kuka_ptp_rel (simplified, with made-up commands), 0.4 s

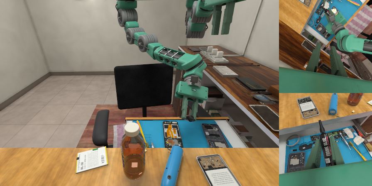R joints -33 48 21 22 117 65 27, 748 82 902, 80 -17 -58, -6 -98 21, 24. L joints -8 66 47 11 111 154 -123, 647 160 1172, 15 3 -99, -88 -45 -15, 26. Torso joints 224. Base. Camera 1157 -54 1243, -87 -8 -49, -8 100 -2

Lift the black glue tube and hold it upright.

R: PTP_REL {A1 -3.74, A2 -0.30, A3 -2.13, A4 2.92, A5 -20.83, A6 -0.58, A7 19.02}
R: GRIP(19.5)
L: PTP_REL {A1 -1.28, A2 2.89, A3 -4.91, A4 1.28, A5 1.56, A6 -2.02, A7 -12.96}
SET_torso({t1 1.3})
